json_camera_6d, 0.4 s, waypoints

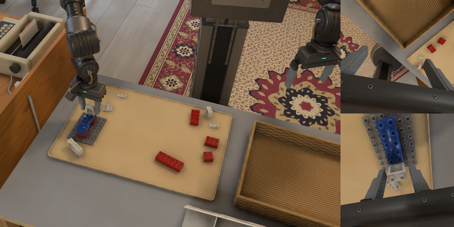R -283 -19 1349, -7 66 74, -95 -27 15, 45. L 408 -99 1139, -7 67 74, -96 16 -24, 110. Camera 1087, 7 -67 -74
{"right": {"position": [-0.283, -0.019, 1.349], "rotation": [-0.296, 0.699, -0.651, -0.953, -0.266, 0.148], "gripper": 0.045}, "left": {"position": [0.408, -0.099, 1.139], "rotation": [0.279, 0.728, -0.626, -0.958, 0.164, -0.236], "gripper": 0.110}}

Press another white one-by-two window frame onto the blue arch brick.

{"right": {"position": [-0.271, -0.057, 1.308], "rotation": [-0.293, 0.699, -0.652, -0.954, -0.261, 0.148], "gripper": 0.045}, "left": {"position": [0.408, -0.099, 1.139], "rotation": [0.279, 0.728, -0.626, -0.958, 0.163, -0.236], "gripper": 0.110}}
